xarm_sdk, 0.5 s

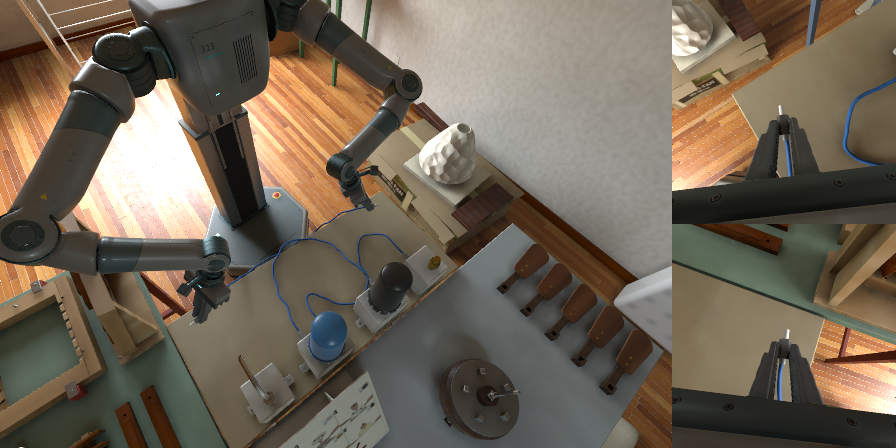R 484 -463 59, 3 -47 -88, -100 -10 2, 16. L 549 192 59, 25 40 -88, 85 -52 0, 16. Base. Camera 901 -400 1017, -33 40 -85, 70 72 6
right.set_servo_cartesian([484.4, -463.1, 59.1, 178.6, -28.0, -83.8])
right.set_gripper_position(107)
left.set_servo_cartesian([548.9, 192.4, 59.2, -179.9, -28.2, 58.6])
left.set_gripper_position(107)
base.move(0.0, 0.0, 0.0)

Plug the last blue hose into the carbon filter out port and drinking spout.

right.set_servo_cartesian([530.7, -451.9, 79.8, 175.7, -28.0, -59.9])
right.set_gripper_position(1)
left.set_servo_cartesian([588.5, 115.3, 80.7, -180.2, -28.1, 39.8])
left.set_gripper_position(0)
